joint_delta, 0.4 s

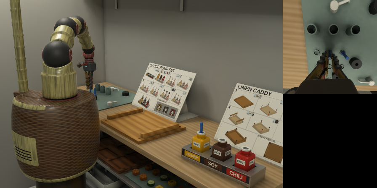R joints -35 63 16 42 0 59 47, 697 458 66, 0 -1 -100, -21 -98 1, 9. Torso joints 345. Base. Camera -937 -1148 664, 78 56 -28, 58 -82 0

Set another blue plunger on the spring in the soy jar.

R500482498509500512500497 B500500500
